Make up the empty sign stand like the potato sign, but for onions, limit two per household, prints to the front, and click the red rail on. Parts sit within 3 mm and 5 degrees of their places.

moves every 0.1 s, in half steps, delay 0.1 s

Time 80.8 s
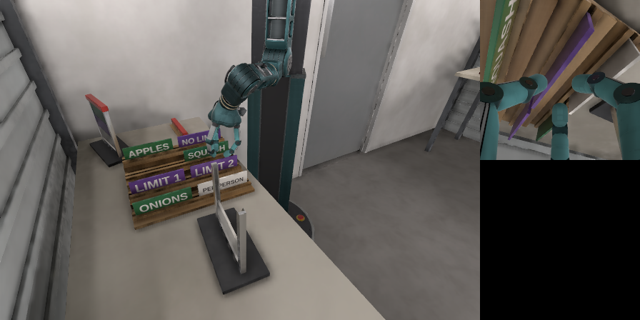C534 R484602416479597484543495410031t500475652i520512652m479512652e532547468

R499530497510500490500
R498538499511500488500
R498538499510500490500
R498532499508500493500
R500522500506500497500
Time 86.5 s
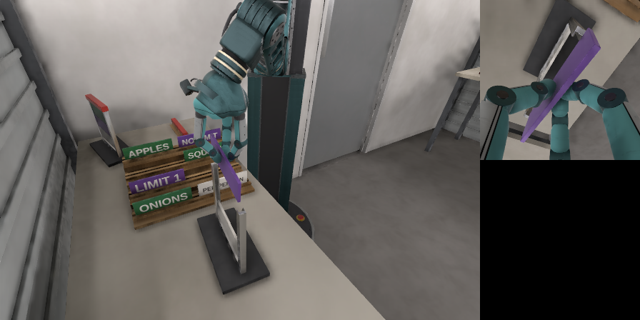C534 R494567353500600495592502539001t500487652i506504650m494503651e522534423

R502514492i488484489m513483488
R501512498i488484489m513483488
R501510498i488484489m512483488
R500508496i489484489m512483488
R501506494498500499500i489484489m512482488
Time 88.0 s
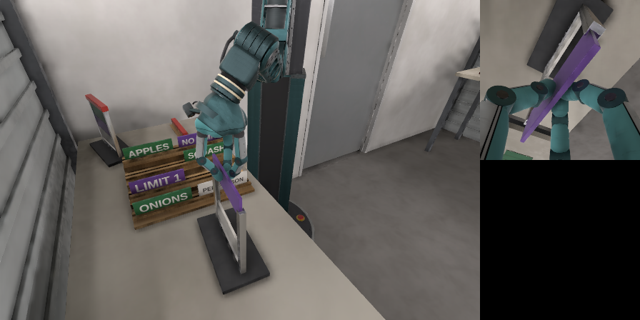C534 R494576352503599486592503538001t500487652i506503650m494503651e522537429

hold
hold
R500512500
R502528501
R502548501
R500560500
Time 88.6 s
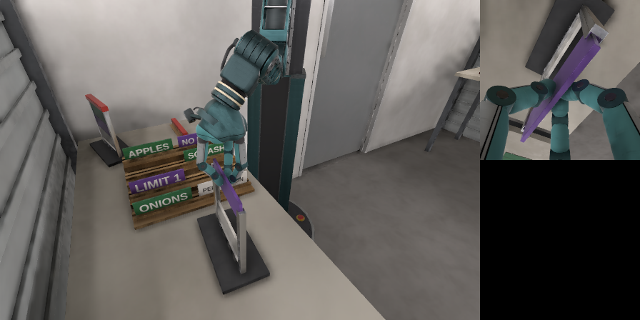C534 R494581352503599486592503538001t500487652i506503650m494503651e523538430

R500566500
R500564500
R500556500
R499544502
R499526502
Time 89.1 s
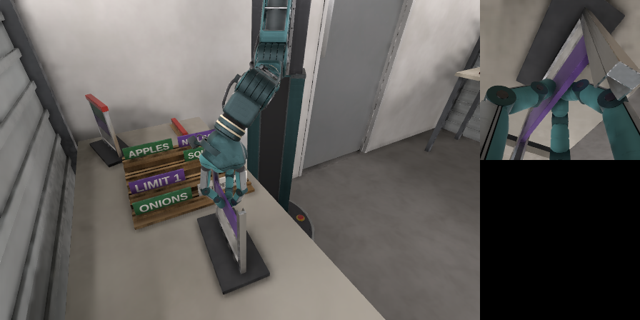C534 R494597352503599486592503538001t500487652i506503650m494503651e523539431

R500512500
R500504500
hold
hold
Rt500511494i489494493m512493492
R500500500t500499500i499500500m501500500
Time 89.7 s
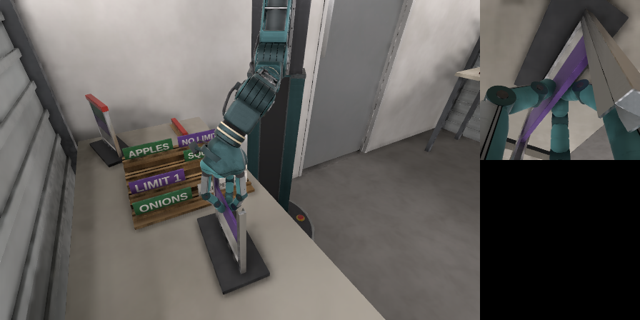C534 R494598352503599486592503538001t500487652i506503649m494503651e523539432

Ri501500500m499500500
Rt500499500i501501500m499501500
Rt500499499i502501499m498501499
Rt500498499i502501499m498501499
Rt500492499i510506501m489507500
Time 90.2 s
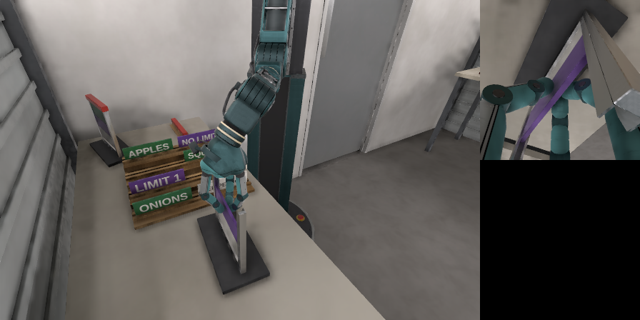C534 R494598352503599486592503538008t500483652i508505649m492505651e523539432

Rt500490500i512507502m487507501
Rt500495501i510506503m490506502
hold
hold
hold
R500492500
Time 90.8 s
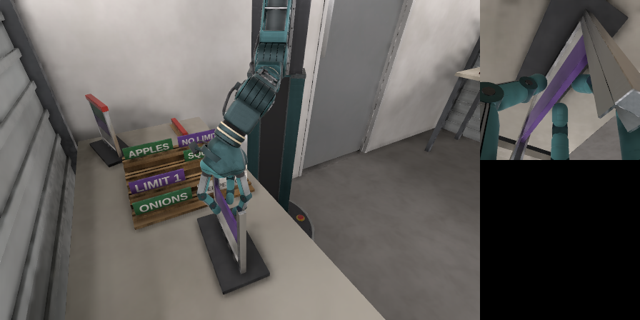C534 R494598352503599486592503538031t500476653i520512652m479512652e523539432

R500480500
R499460497
R499434497
R496412500500502500500
R489400503498508499500
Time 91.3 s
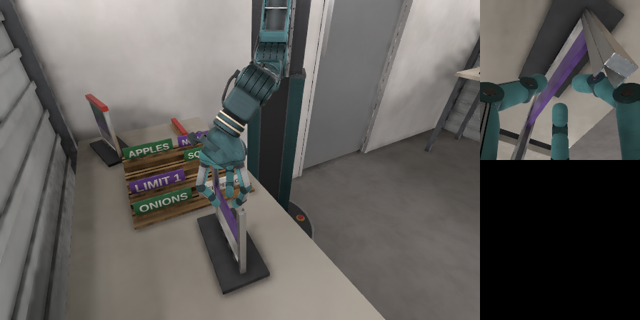C534 R494588352502599486592503538031t500476653i521512652m479512652e523538431

R475404509493522496500
R456418515488538493500
R435448524481552489500
R418482529474566486500
R410520535471574486500
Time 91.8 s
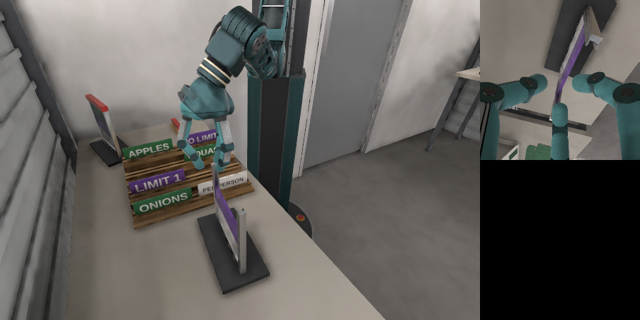C534 R483568355502596474600500508031t500476653i521512652m479512652e518538431

R409550542470576488500
R415572547473578490500
R425584555476580489500
R435590560483580489500
R441592566488576489500
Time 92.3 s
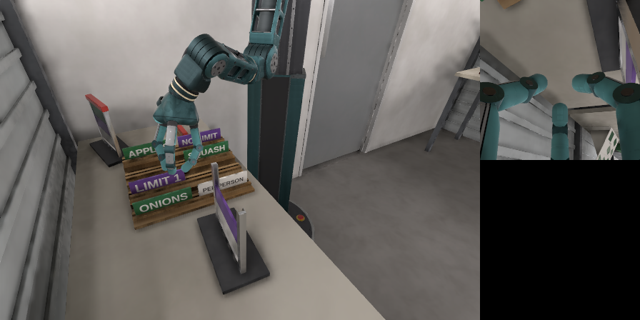C534 R461584367486588454581484444031t500476653i521512652m479512652e515541440

R451584560494566490500
R466574550499552490500
R480554532502534492500
R490536518506516494500
R497518505506506494500
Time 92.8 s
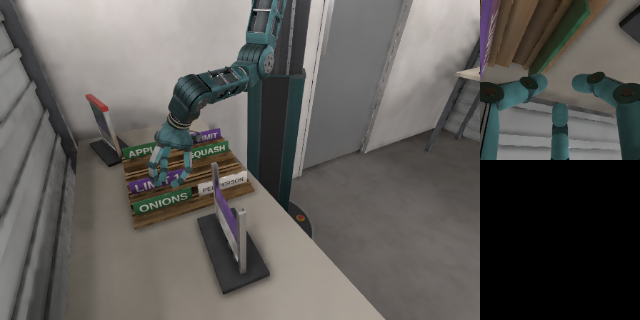C534 R451603380474588461545476414031t500476653i521512652m479512652e512540440

R500506500
hold
hold
R500506500503498499500
R500516500506498497500
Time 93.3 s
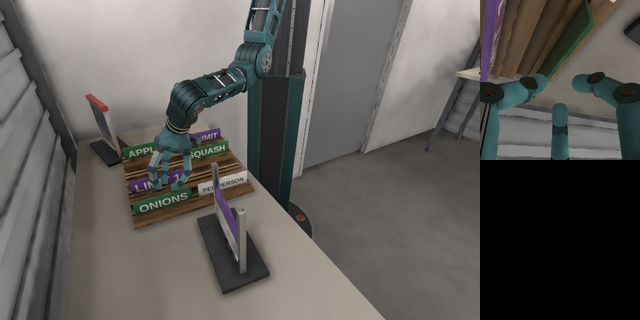C534 R451605380476590464544477413031t500476653i521512652m479512652e511540439

R499526497511500492500
R500532496512500491500
R500534496509500491500
R501532498507500492500
R501526498506500494500
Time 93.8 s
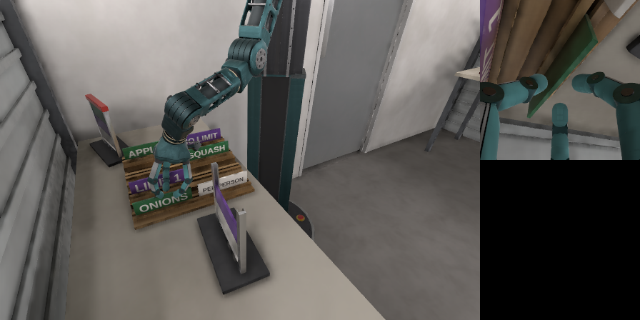C534 R451613380482594472543481412031t500476653i521512652m479512652e505535432

R501522498505500496500
R501518498504500497500
R503512499504500497500
R501504498
R500502500
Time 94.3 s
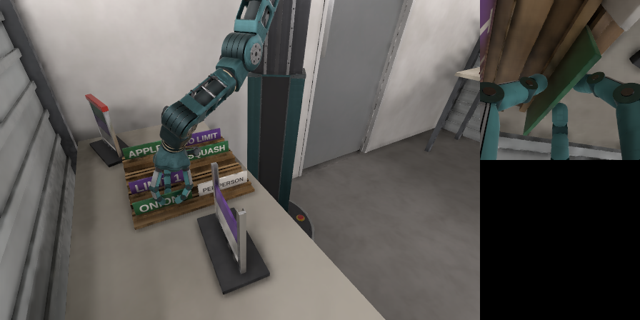C534 R451617379485596475542483411031t500476653i521512652m479512652e502531427

hold
hold
Rt500504500i498499500m502499500
Rt500506500i496498500m504498500
Rt500506500i496497500m504497500
Rt500506500i496497500m504497500
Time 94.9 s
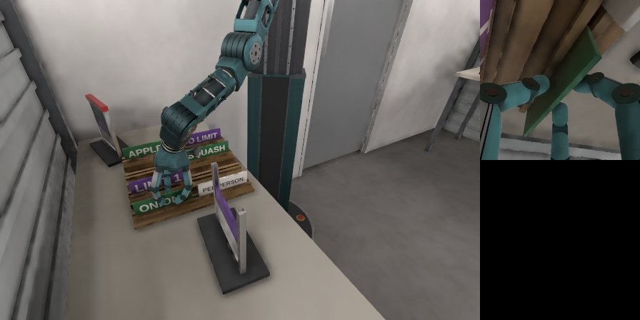C534 R451617380485596475542483411025t500480653i518511653m482511653e502531427

Rt500506500i496497500m504497500
Rt500506500i495497500m505497500
Rt500506500i495497500m505497500
Rt500500499i495497500m505497500
Rt500500499i495497500m506497499
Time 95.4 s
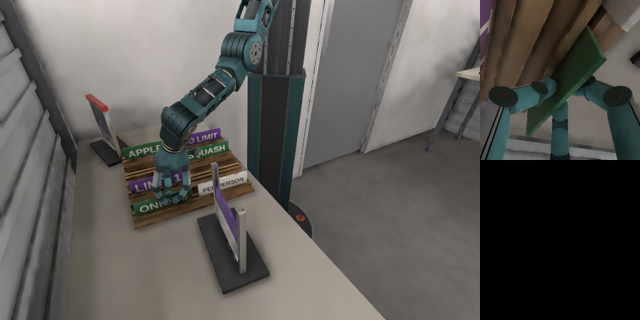C534 R451617380485596475542483411012t500487654i512507653m487508654e502531427

Ri500500499m507496499
Rm506496499
Rm506496499
Rt500510496i489493495m511494493
Rt500518491i479488488m520489485
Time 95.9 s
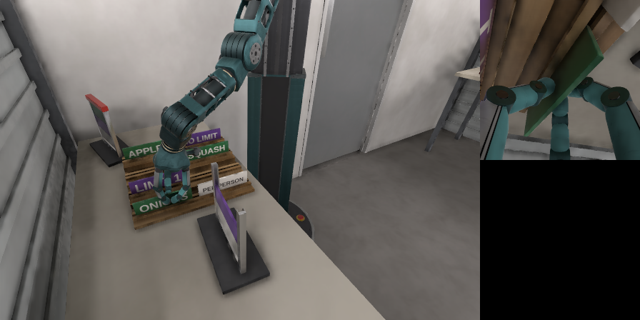C534 R451617380485596475542483411008t500485653i511506652m492504654e502531427

R500498500t500523486i474485481m525485478
R501494498t500523486m524486480
R501488498
R501478498497500501500t500522487m523487481
R501468498495500504500
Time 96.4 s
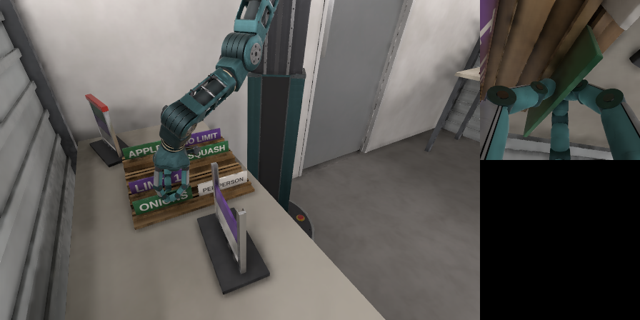C534 R451615380485596475542483411001t500486653i506503650m494503652e503533429

R501460498491498509500
R504452497486496513500i478487483
R514440492485486515500
R525428484486472513500
R539418471493454510500
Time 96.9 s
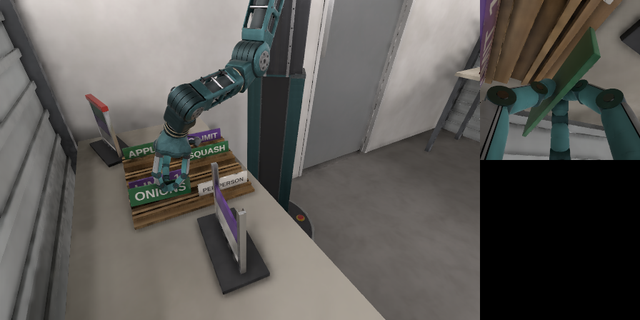C534 R453602378478591464550479416001t500486653i505503650m495503652e512540439

R549412460500440509500
R555408457506430506500
R558410461510424503500
R557414467514422503500
R558420472520422504500
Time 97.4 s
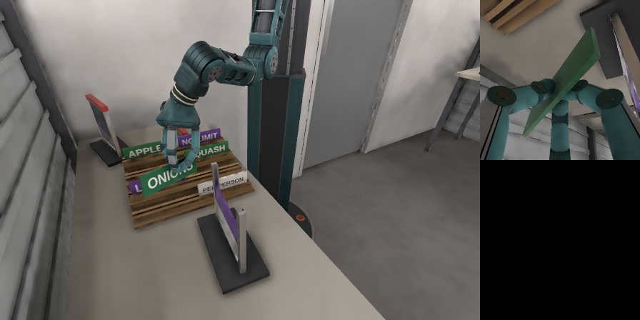C534 R467580368497591459589484457001t500486653i505503650m495503652e516541439

R562426479525424504500
R565432481528426506500
R568446484527432508500
R568458487527438508500
R557478495522452505500
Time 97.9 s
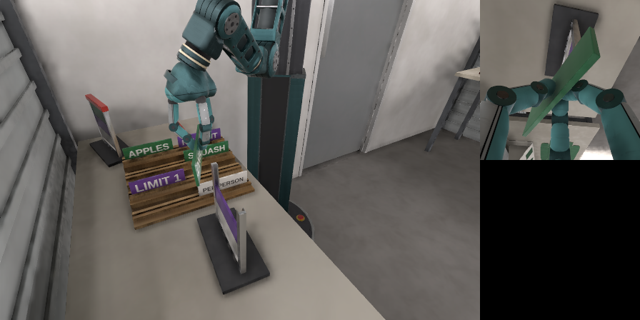C534 R484563364510598485598493517001t500486653i505503650m495503652e517536429

R540494497516466504500
R522508501508482502500
R509510500
R502508501501498498500
hold
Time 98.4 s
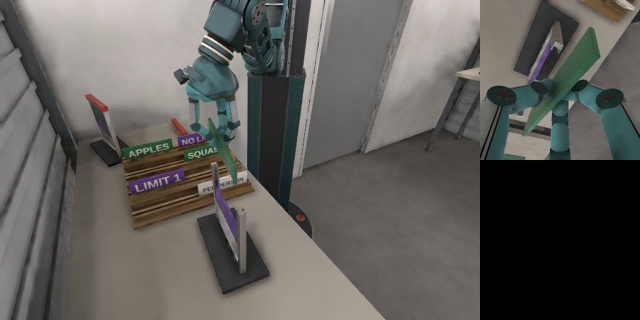C534 R491562364509600497593493537001t500486653i505503650m495503652e519536427

hold
hold
R501504494497500501500
R501508485495500502500
R504512475490500501500
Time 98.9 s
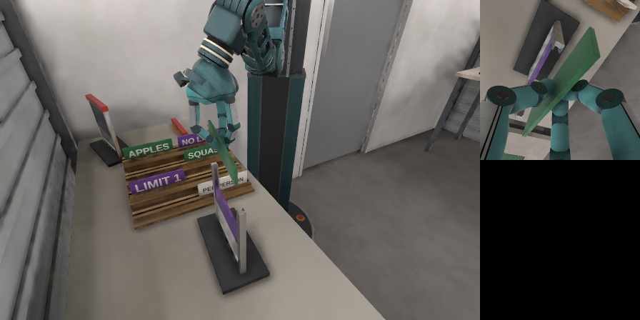C534 R492563362509599496592493538001t500486653i505503650m495503652e519536427

R507514470487500502500
R508516468487500502500
R506516467489500503500
R506514472490500501500
R504510480493500501500
